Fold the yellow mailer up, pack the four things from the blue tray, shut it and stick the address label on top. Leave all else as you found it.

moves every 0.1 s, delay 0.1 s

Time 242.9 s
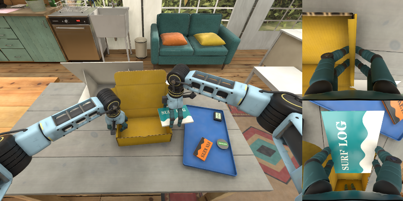C546 R519626347501600499517499401099t518444631i519559631m481558631r481443631e582570307 L461643341498599514401500489002t518509631i519490631m481490631r481509630e411586281 E494546

R432504497500504501500
R442516497501503501500
R455532498501502501500
R473550499
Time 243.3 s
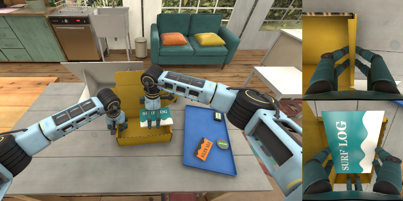C546 R498628345501600499512499401099t518444631i519559631m481558631r481443631e564572309 L461643341498599514401500489002t518509631i519490631m481490631r481509630e411586281 E494546

R487560501
R497558501
R501549502501501500500t500516502i500476502m500475502r500523502
R502532501t500505501i500492502m500492502r500508502
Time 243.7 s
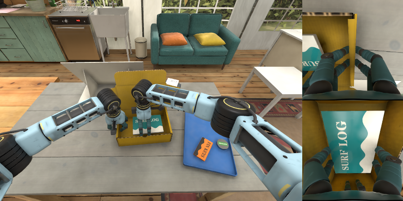C546 R493646345500600499511499401099t518443631i519559631m481558631r481443631e558579307 L461643341498599514401500490002t518509631i519490631m481490631r481509630e411586281 E494546

Rt500499500i500501500m500501500r500499500
Rt500497500i500503500m500503500r500497500
Rt500495500i500505500m500505500r500495500
Rt500492500i500506500m500507500r500492500
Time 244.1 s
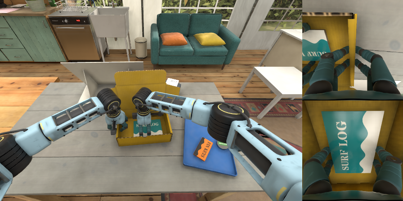C546 R493651345501600500511500401105t518440630i519562631m481561630r481440631e557581306 L461643341498599514401500490002t518509631i519490631m481490631r481509630e411586281 E494546

Rt500494500i500504500m500504500r500494500
Rt500498500i500501500m500501500r500497500
hold
Rr500501500
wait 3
